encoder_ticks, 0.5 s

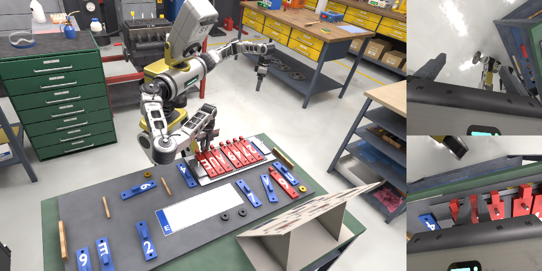R joints 78 42 -87 136 -100 94 -57, 284 -122 46, 1 -1 -100, 50 87 -1, 14. L joints 143 89 -123 118 101 -107 44, 319 398 185, 0 0 -100, 24 -97 0, 110. Torso joints 389. Base. Camera 716 -914 860, -38 68 -63, 84 54 7
2931,2529,1062,3592,907,3114,1399,14,3677,3059,648,3386,3194,828,2552,110,389,0,0,2048

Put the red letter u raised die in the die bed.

2928,2534,1062,3593,906,3109,1395,24,3677,3058,648,3386,3194,828,2552,110,389,0,0,2048
